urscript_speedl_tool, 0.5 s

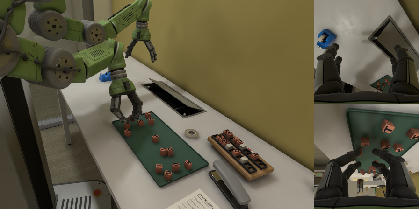R -78 443 697, 28 88 -37, 80 0 60, 26, tips 18 -21 146, 18 21 147, -18 21 146, -18 -21 147. L -67 342 1150, 0 100 0, 95 0 -31, 126, tips 18 74 147, 18 -74 147, -18 -74 147, -18 74 147. Base. Camera 504, 3 48 88, 100 -6 0

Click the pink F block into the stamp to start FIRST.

speedl(in_tool([0.007, -0.004, 0.006, 0.00, 0.00, 0.00]), a=5) # right
rq_move(202) # right
set_thumb([0.000, 0.000, 0.000]) # right
set_index([0.000, 0.000, 0.000]) # right
set_middle([0.000, 0.000, 0.000]) # right
set_ring([0.000, 0.000, 0.000]) # right
speedl(in_tool([0.000, 0.000, 0.000, 0.00, 0.00, 0.00]), a=5) # left
rq_move(0) # left
set_thumb([0.000, 0.000, 0.000]) # left
set_index([0.000, 0.000, 0.000]) # left
set_middle([0.000, 0.000, 0.000]) # left
set_ring([0.000, 0.000, 0.000]) # left
set_base([0.000, 0.000, 0.000])
